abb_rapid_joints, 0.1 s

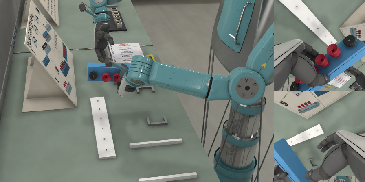R joints 62 32 -79 49 125 -70 66, 505 -143 175, -28 95 -11, 21 -5 -98, 68, tips 15 6 124, 21 89 126, 4 89 125. L joints 30 12 -26 77 66 -76 107, 481 11 169, 0 -100 -9, -9 -9 99, 44, tips 14 -18 124, 20 -77 125, 3 -77 125. Torso joints 478. Base. Camera 645 1084 805, -17 -82 -54, -98 18 3
T_ROB_R: MoveAbsJ [62.0,32.2,-79.0,48.9,125.4,-69.5,66.2], vmax, fine, tool0;
T_ROB_R: g_MoveTo 67.9;
T_ROB_R: Set_thumb [15.1,5.8,124.5];
T_ROB_R: Set_index [21.4,88.7,125.6];
T_ROB_R: Set_middle [4.0,88.7,125.1];
T_ROB_L: MoveAbsJ [29.9,12.2,-26.5,76.7,65.7,-76.2,107.2], vmax, fine, tool0;
T_ROB_L: g_MoveTo 43.5;
T_ROB_L: Set_thumb [13.9,-18.3,124.3];
T_ROB_L: Set_index [20.0,-76.5,125.2];
T_ROB_L: Set_middle [3.5,-77.2,125.2];
Set_torso [478.2];
Set_base [0.0,0.0,0.0];

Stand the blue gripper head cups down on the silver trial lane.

T_ROB_R: MoveAbsJ [60.6,32.9,-80.5,54.6,128.4,-64.0,76.9], vmax, fine, tool0;
T_ROB_R: Set_thumb [14.9,6.4,124.4];
T_ROB_R: Set_index [21.5,88.8,125.6];
T_ROB_R: Set_middle [4.0,87.9,125.1];
T_ROB_L: MoveAbsJ [29.5,12.8,-25.5,75.2,70.4,-73.7,110.5], vmax, fine, tool0;
T_ROB_L: g_MoveTo 28.8;
T_ROB_L: Set_thumb [17.0,-54.2,112.3];
T_ROB_L: Set_index [19.9,-50.7,118.3];
T_ROB_L: Set_middle [4.1,-62.3,121.1];
